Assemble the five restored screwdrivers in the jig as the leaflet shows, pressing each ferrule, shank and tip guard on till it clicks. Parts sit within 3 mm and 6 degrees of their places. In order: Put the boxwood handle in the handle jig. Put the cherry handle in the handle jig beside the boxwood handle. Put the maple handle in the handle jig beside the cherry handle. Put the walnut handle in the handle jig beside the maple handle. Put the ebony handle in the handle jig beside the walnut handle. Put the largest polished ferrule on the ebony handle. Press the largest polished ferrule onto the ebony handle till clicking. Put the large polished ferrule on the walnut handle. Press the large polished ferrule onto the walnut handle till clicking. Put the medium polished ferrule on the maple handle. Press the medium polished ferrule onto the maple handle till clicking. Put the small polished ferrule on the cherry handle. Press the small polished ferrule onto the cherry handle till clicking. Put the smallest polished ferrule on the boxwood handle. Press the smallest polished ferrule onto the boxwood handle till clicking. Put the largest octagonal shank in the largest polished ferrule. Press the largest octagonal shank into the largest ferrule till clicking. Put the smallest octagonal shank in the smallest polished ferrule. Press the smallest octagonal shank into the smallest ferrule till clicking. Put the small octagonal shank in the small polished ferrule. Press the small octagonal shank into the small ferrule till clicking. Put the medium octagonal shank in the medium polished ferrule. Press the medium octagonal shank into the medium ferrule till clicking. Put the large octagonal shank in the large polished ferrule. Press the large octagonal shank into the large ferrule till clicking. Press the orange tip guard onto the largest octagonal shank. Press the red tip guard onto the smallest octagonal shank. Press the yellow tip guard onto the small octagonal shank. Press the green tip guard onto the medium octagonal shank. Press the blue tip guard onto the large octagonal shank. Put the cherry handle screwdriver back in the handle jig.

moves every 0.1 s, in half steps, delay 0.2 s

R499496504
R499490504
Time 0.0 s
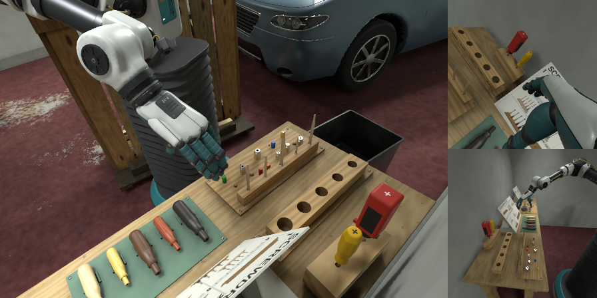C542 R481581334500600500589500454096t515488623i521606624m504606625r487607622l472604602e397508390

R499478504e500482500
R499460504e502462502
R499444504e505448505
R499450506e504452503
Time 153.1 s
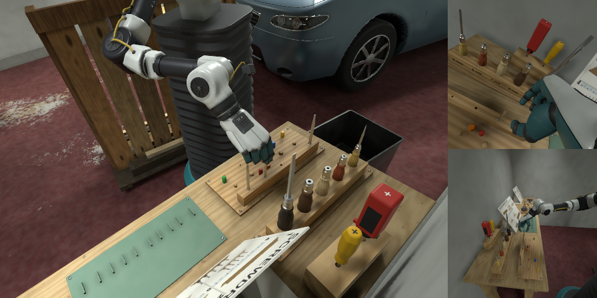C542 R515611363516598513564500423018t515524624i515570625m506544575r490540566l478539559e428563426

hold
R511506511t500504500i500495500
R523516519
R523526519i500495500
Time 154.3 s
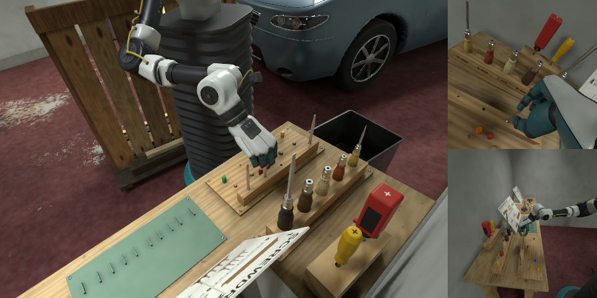C542 R519618366516598513564500423003t515532624i516556626m506544574r490540566l478539559e434572431

Rt500505500
Rt500506500
Rt500504499i500496499m500500499
Rt501507497i501491497m500500497r500500497l501500498
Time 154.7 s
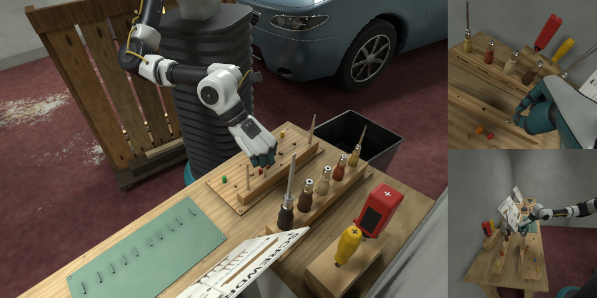C542 R519618366516598513564500423000t515536625i517552625m506544574r490540566l478539559e434572431

R500494502i502490496
R500478502t501508498i502490497m500500497r500500497l501500497
R500458502i501492497m500500497r500500497
R500444502m500500497l500500498
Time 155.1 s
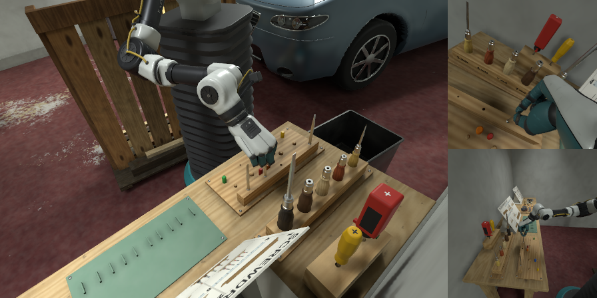C542 R519617366516598513564500423000t515536624i517550625m506544572r490540563l479539557e434571431

R503442504t501509497m500500497r500500497l500500498
R514446502
R530452500m500500497r500501497l501501498
R556454497
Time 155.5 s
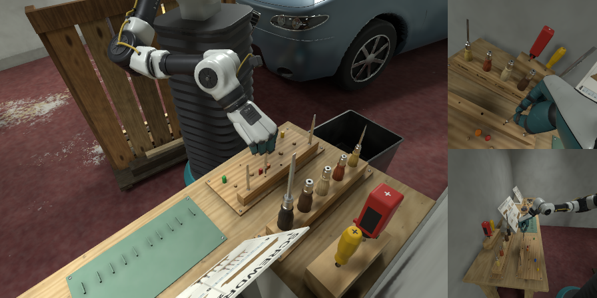C542 R519606366516598513564500423000t515537625i517550625m506544568r490540560l479539555e431565427

R580456494m500500497l500501498
R594454494
R596454495m500501498r500501499l500501499
R596452495
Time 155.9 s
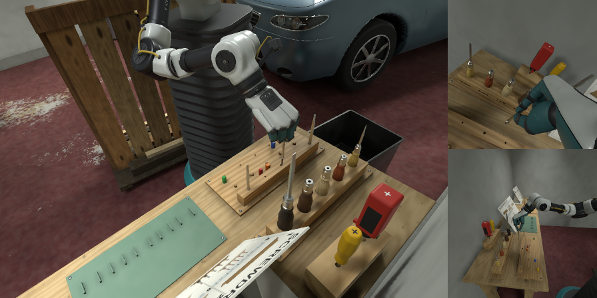C542 R532597364516598513564500423000t515537624i517550625m506544565r490541558l479541552e445571427

R594454496
R592454496
R586456497
R572462497
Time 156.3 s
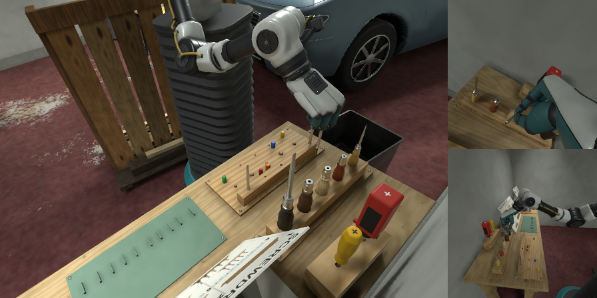C542 R552588363516598514564500423000t515537624i517550625m506545563r490542557l479541552e475572429

R552470499
R526482501
hold
hold
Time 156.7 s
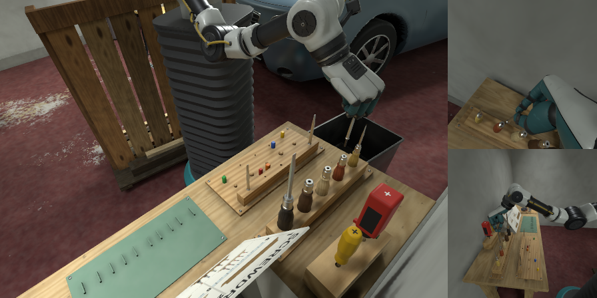C542 R566582362516598514564501423000t515537624i517550625m506545563r490542557l479541552e494565431

hold
hold
R501508504
R500520502
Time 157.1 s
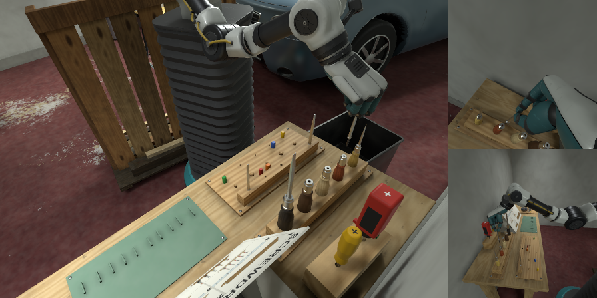C542 R567582361516598513564500423000t515537624i517550625m506545563r490542557l479541552e495564431

R500526502
R500524502
R501520504
R499512504
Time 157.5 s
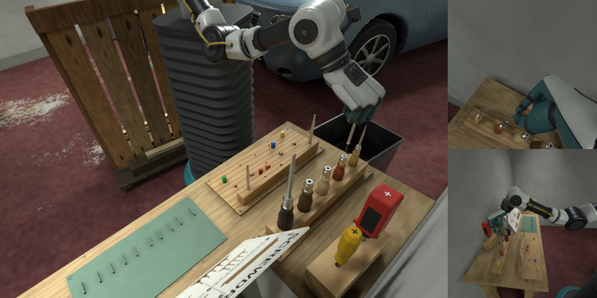C542 R567586361516598513564500423000t515537624i517550625m506545563r490542557l479541552e495565432

R499506504
R498502502
R500502502
R501504504
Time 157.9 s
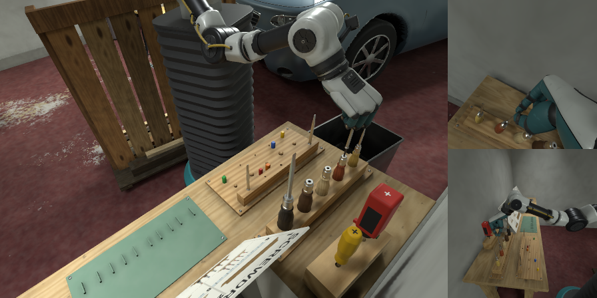C542 R567590361516598513564500423000t515537624i517550625m506545563r490542557l479541552e494566432

R499502504
hold
hold
hold
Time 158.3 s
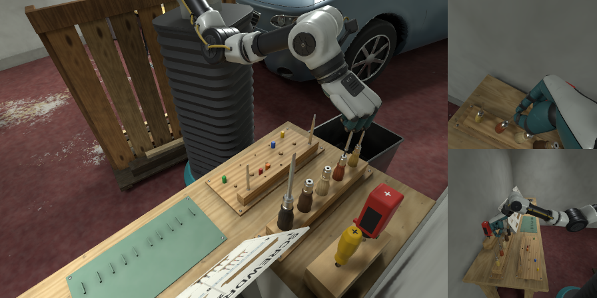C542 R567591361516598513564500423000t515537624i517550625m506545563r490542557l479541552e494567433

Rt502508497r499501499
hold
R501494504
hold
R499494504
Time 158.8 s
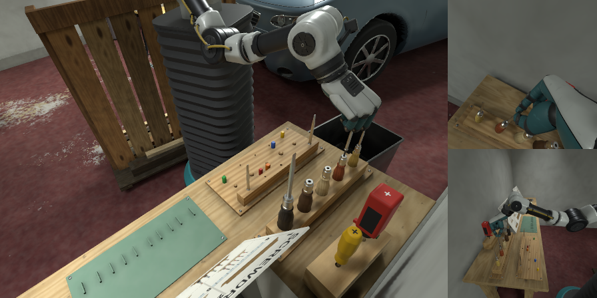C542 R567591361516598513564500423000t515537624i517550625m506545563r490543557l479541552e494567433

hold
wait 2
R500506502
R498518502
R499522504
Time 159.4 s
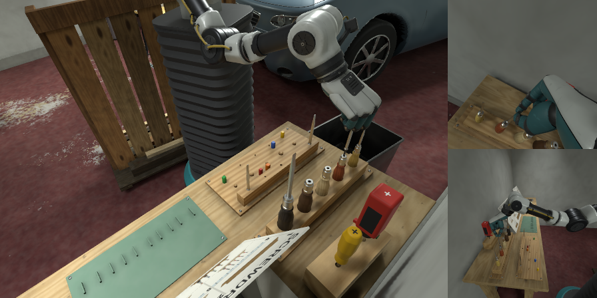C542 R567591361516598513564500423000t515537624i517550625m506545563r490543556l479542552e494567433

R499520504
R498510502
R498502502
hold
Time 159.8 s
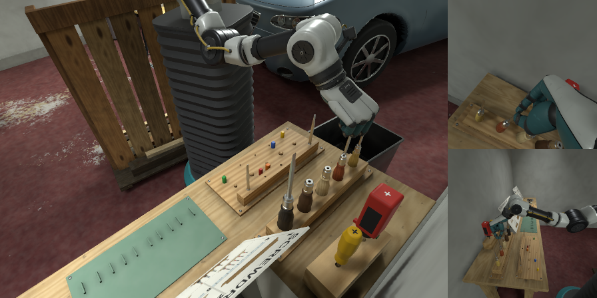C542 R567595361516598513564500423000t515537624i517550625m506545563r490543556l479542552e494568433

hold
Rt501504499i501496499
Rt500501500i500499500
Rt500498500i500502500
Rt500496500i499504500
Rt500491500i498514500m500499503r500499502l500499502
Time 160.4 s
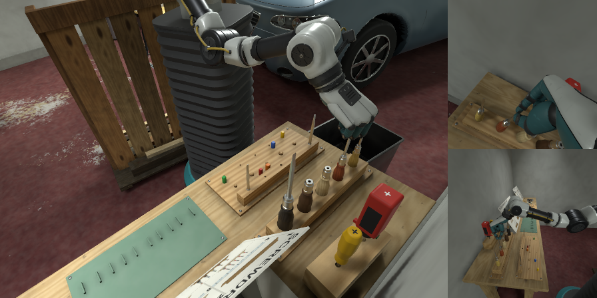C542 R567596361516598513564500423000t515536624i517551626m506545563r490543556l479542552e493568433

Rt501491500i498518499m500499506r500499504l500499504
Rt500497500i499511499m500498505l500499503
Rt500502500i500503500m500498504r501497504l501498503
Rm500499504r501498504l501498503
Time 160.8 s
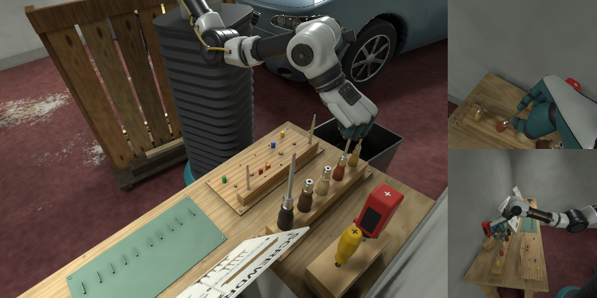C542 R567596361516598513564500423010t515528624i515561625m506544566r490542559l478541554e493568433

Rl501499504
R501498510r500500502
R503500520m500501502r499500502
R504504530
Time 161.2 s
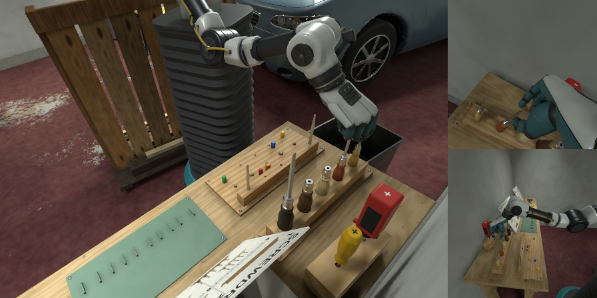C542 R567596361516598513564500423009t515529624i516564626m506542572r491539564l479538558e493568433

R504504532m500501502r500501501
R503508526
R502510514
R499514504
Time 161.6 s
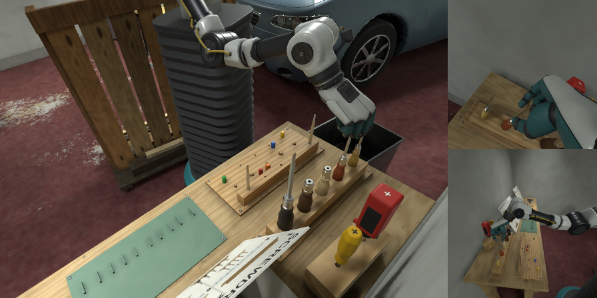C542 R568597366516598513564500423009t515529624i516564625m506543574r490540565l479539559e493571436

R498514502
R498518502
R499522504
R497524504
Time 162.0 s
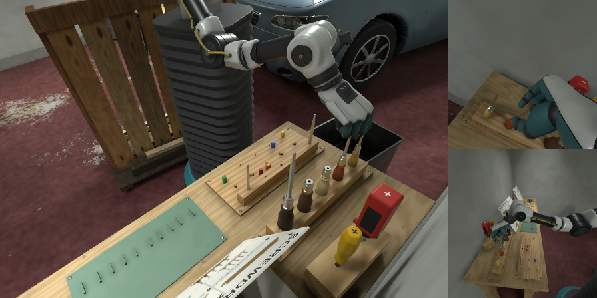C542 R568599367516598512564499423009t515529624i516564625m506543573r490540566l479539559e493573437

hold
hold
Rm499501505
hold
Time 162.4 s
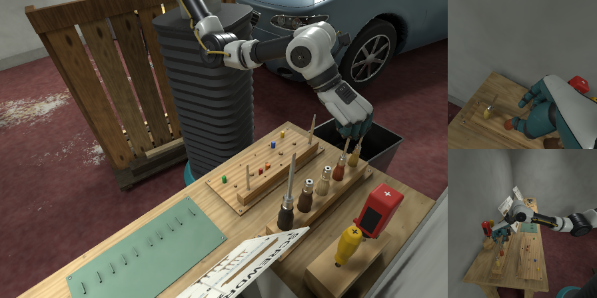C542 R568600367517598511564498423009t515529624i516564625m506543570r490540566l479539559e493573437

R499516506t500494500i499506500m500501506
R501484506506502501500i499507500
R503452504504506501500m500501507
R497432496502512500500i500502500
R483434496500520500500m500500499
R453454492500526500500
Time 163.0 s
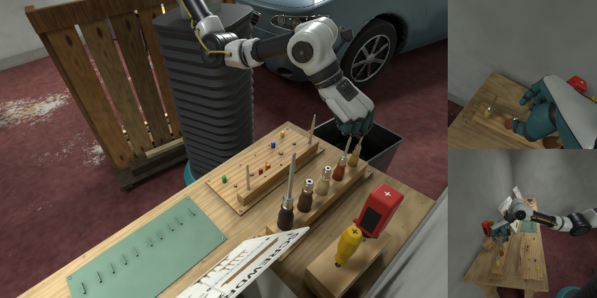C542 R568596367516598513562500422018t515524624i515570625m506544576r490540566l479539559e493572437

R424472490500528500500
R406486488500526500500m500499499
R400494489500524500500
R400502489502524500500
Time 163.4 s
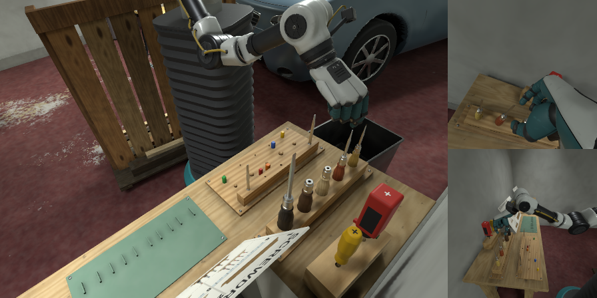C542 R559587365518598510548500412019t515523624i515570625m506544575r490540566l479539559e488573435

R400504489502526500500
R402510489500526500500
R401516487500526502500
R406528488500526502500
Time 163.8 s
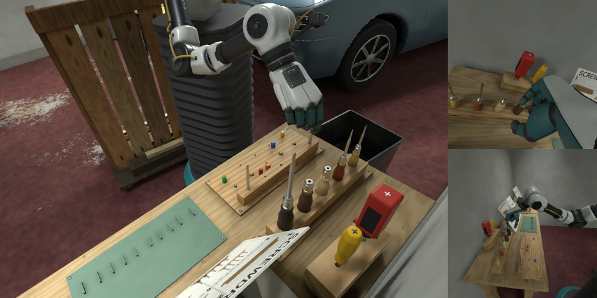C542 R538587362520598507531500405018t515523624i515570625m506543575r490540566l479539559e467576430

R410538488500526500500
R416550491500526500500
R422560492500524500500
R435570494500520500500
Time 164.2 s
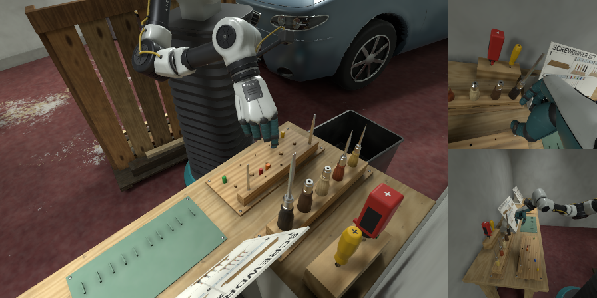C542 R518593358521598502512500401018t515523624i515570625m506543575r490540566l479539559e442571428

R447576497500520500500
R464568501500516500500
R480550503500510500500
R492528503
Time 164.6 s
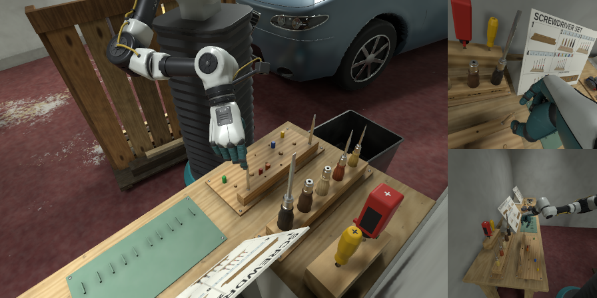C542 R504608357521598499496500400018t515523624i515570625m506543575r490540566l479539559e428567430

R498508502500502502500
hold
hold
hold
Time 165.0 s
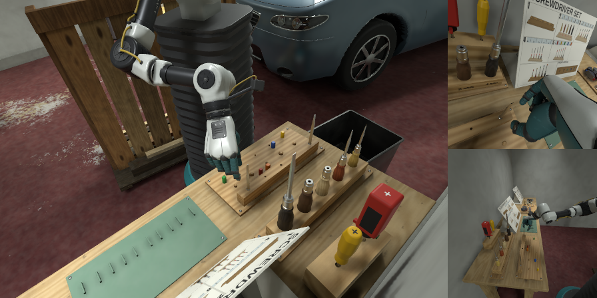C542 R501616357521598498491500400018t515523624i515570625m506543575r490540566l479539559e428571433

hold
hold
R502498502
hold
R502498500
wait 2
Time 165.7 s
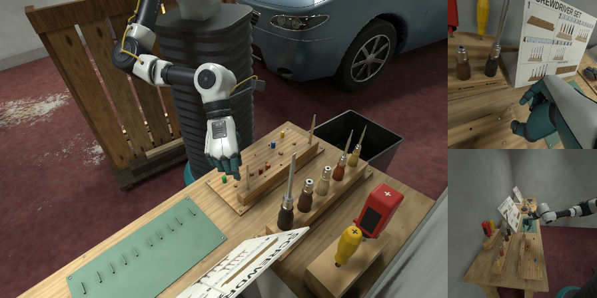C542 R501616357521598498491500400018t515523624i515570625m506543575r490540566l479539559e429571433

hold
R516506502t500505500i500495500
R530516500
R530524500t500505500i500494500
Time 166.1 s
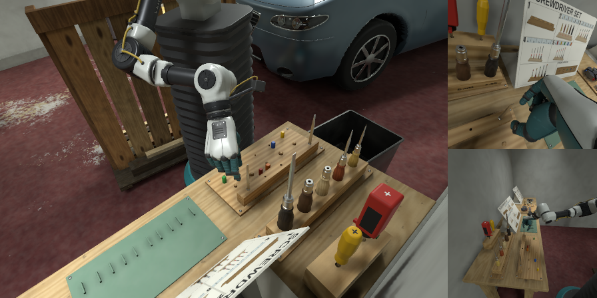C542 R501616356521598498491500400018t515524624i515570625m506543575r490540566l479539559e429571433

R518526500498500500500t500505500i500494500
R508520501t500504500i500494500
R502508502t500504500i501494500
Rt500504500i501494500
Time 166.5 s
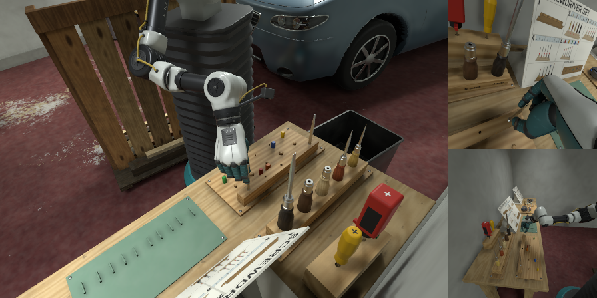C542 R506621356520598498491500400007t515530624i515563626m506543575r490540566l479539559e438578437

Rt500505500i501494500
Rt500505500i501494500
Rt500505500i501494500
R500498502t500503499i500495498m500500499
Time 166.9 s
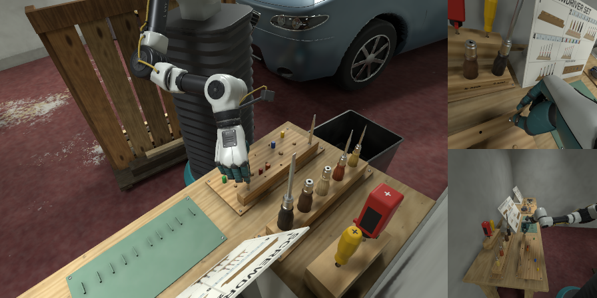C542 R506622356521598498491500400000t515535625i516556626m506543575r490540566l479539559e439579437

R500496502t501507497i501492496m500500498r500500498l500501498
R500478502t501512496i501491496m500500497r500500497l501500497
R500458502t501512496m500500497l501500497
R500444502t501513496i502489496m500500497r500500497l501500497
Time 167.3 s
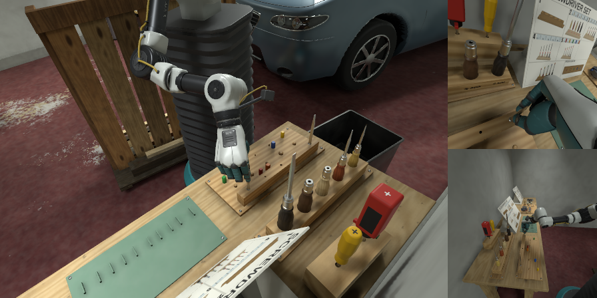C542 R506622356521598498491500400000t515535625i516553626m506543573r490540565l479539558e438579437

R503442504t502512496m500500497r500500497
R512444500
R526450499t502511497m500500497r500500497l500500498
R554450495
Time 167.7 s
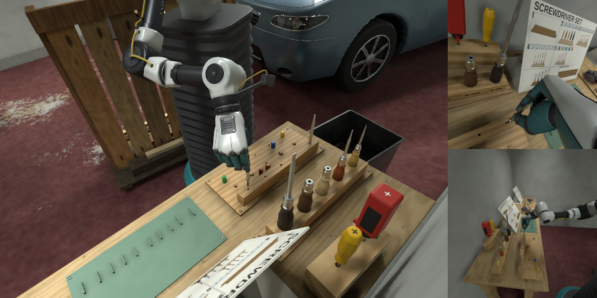C542 R506611356521598498491500400000t515537624i516554626m506543569r491540561l480539555e435575434

R578452494m500500497r499501497l500500498
R594450494
R596452493m500500497l500501499
R594452492
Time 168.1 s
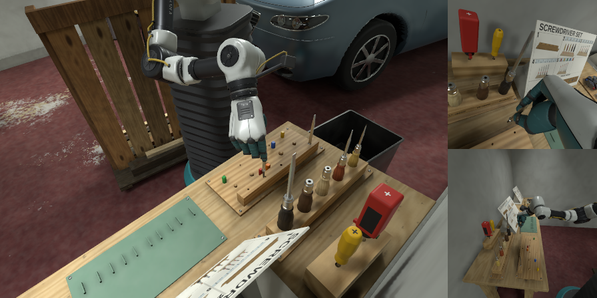C542 R518601355521598498491500400000t515537624i516554626m506543566r490540558l479539553e449577432

R592452492m500501498r500501499l500501499
R590452494
R588454494
R572460497r500502499l500501499
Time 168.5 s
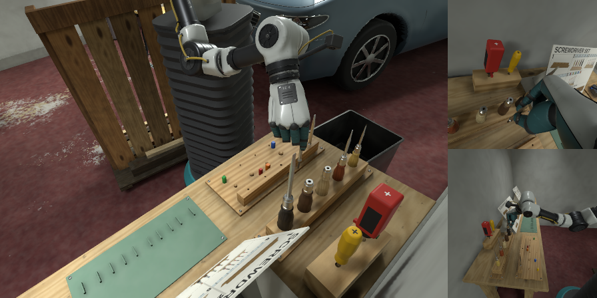C542 R539592352521598498491500400000t515537624i516554626m506544563r490541557l478541552e477576434

R554468497
R526482501
hold
R498496502
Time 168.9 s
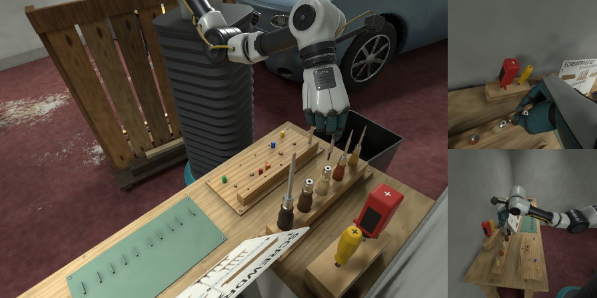C542 R553585351520598498491500400000t515537624i516554626m506545563r490543556l478542551e496568434

hold
hold
R500506502
R498516500
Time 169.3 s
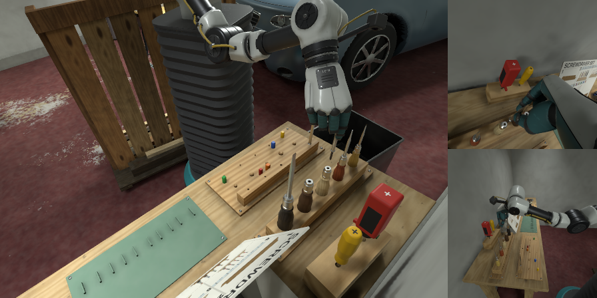C542 R553585351521598498491500400000t515537624i516554626m506545563r490543556l478542551e497567435

R498522500
R498518500
R498514502
R499510504
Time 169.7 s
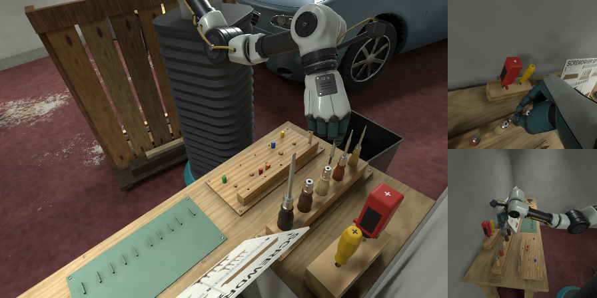C542 R553589350521598498491500400000t515537624i516554626m506545563r490543556l478542551e496568435

R499506504
R499502504
R498504502
R500504502
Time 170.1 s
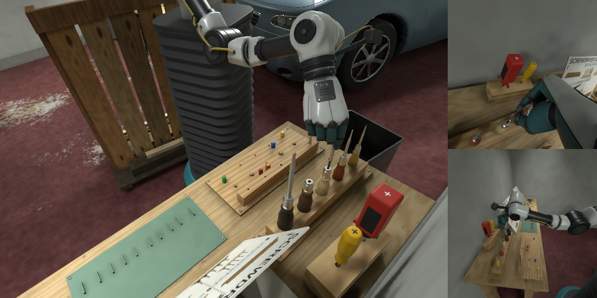C542 R553592350521598498491500400000t515537624i516554626m506545563r490543556l478542551e496569435

R501502504
hold
hold
R498494502
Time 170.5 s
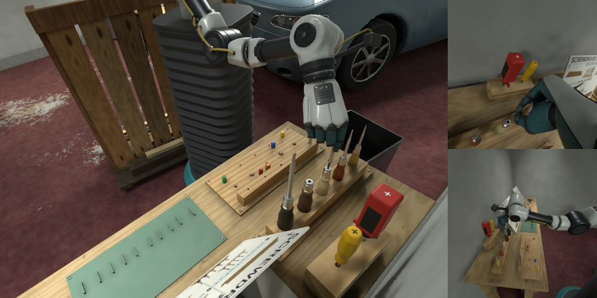C542 R553593350521598498491500400000t515537624i516554626m506545563r490543556l478542551e495569436

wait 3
R497494504
hold
Rt503511496
hold
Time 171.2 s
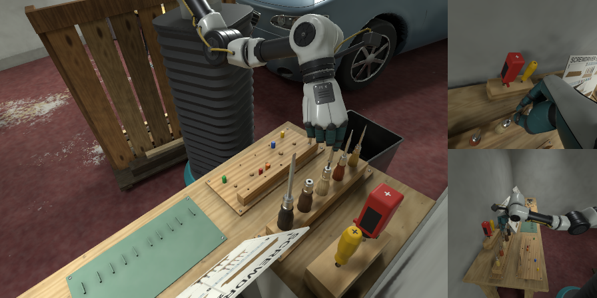C542 R553593350521598498491500400000t515537624i516554626m506545563r490543556l478542551e495569436

hold
R501508504
R499520506
R499526506
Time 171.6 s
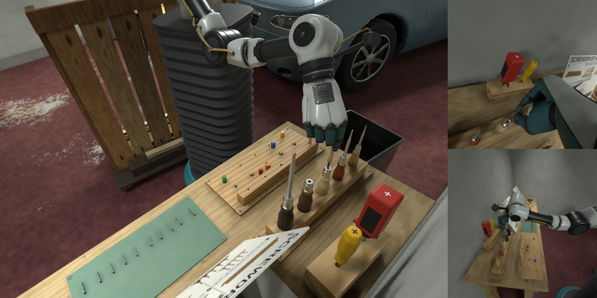C542 R553593350521598498491500400000t516537624i516554626m506545563r490543556l478542551e495570436

R499520504
R499510504
R499502504
hold
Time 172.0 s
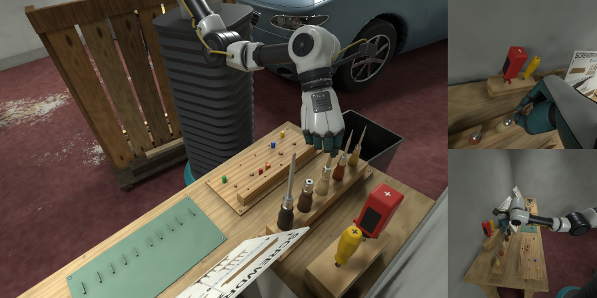C542 R553598351521598498491500400000t516537624i517554626m506545563r490543556l478542551e494571437

hold
Rt501506498i501494498
Rt500499500i500499500
Rt500498500i500502500
Rt500496500i499504500
Rt500492500i499511499m500500502r500499502l500499501
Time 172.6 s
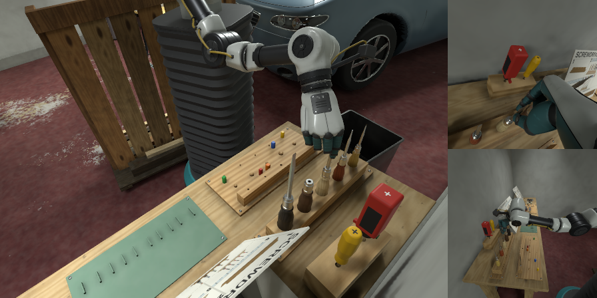C542 R553599351521598498491500400000t515535624i516555626m506545563r490543556l478542551e494571437

Rt500493500m500497504r500497503l501498505
Rt500497500i499506500m500499506r500498506l500499504
Rr500499504l501498504
R499486504t500501500m500500503l501499504
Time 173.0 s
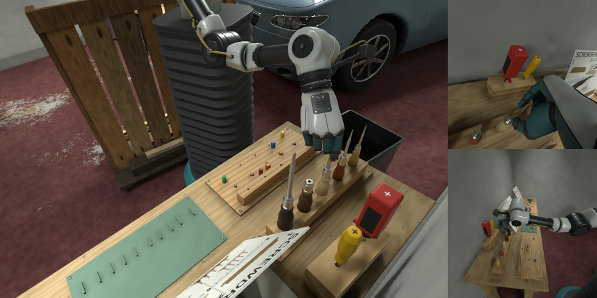C542 R553599351521598498491500400010t515528624i516564625m506543566r490541558l478540554e494571437

R499470504m500500502r500500502l501500504
R503462504m500500502r500500502
R509466507m500500502r500500502l500500502
R516478514m500500502r500500502
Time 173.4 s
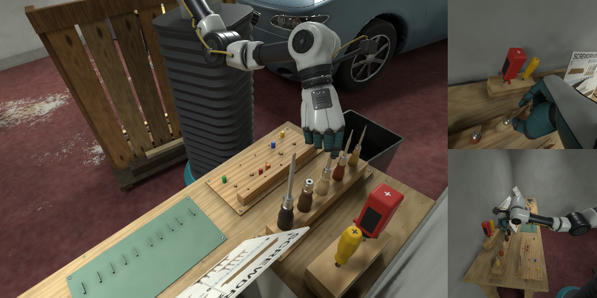C542 R553595351521598498491500400010t515529624i515565626m507543570r490540563l479539558e494571437

R525488519m500500502r500500502
R522500517r500500502
R510508511m500501502
R501512506
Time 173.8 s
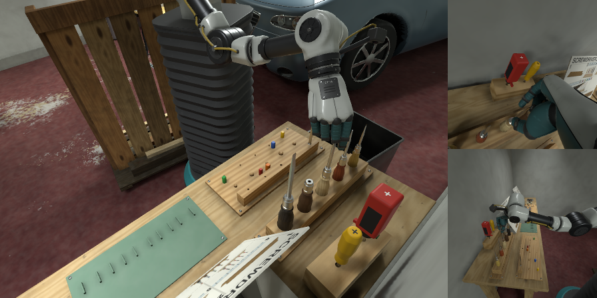C542 R557592353521598498491500400010t515529624i515565626m507543573r490540565l479539560e498569437

R498514502
R499518504502500500500m499501502
R499522504
R499524504
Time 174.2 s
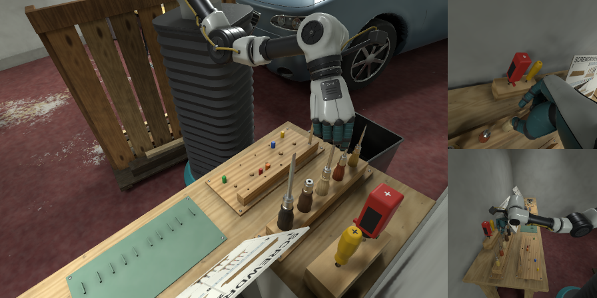C542 R557593353521598497491499400010t515529624i515565626m507543572r490540566l479539560e498570438

hold
R501524504m500501504
hold
R501524506m500501505
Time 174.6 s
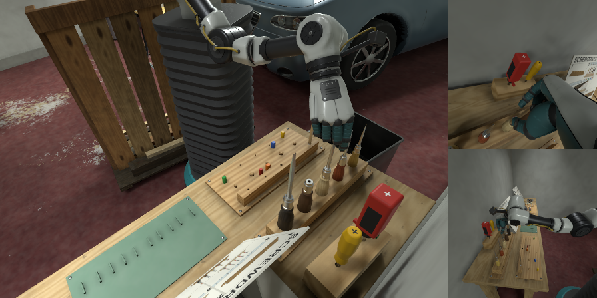C542 R557594353521598496491498400010t515529624i515565626m506543571r490540566l479539560e498570438

R501520508t500494500i500505500
R504498512i500506500m500501506
R509478519
R513482541502502500500m500500504
R511494565500504500500m500500499
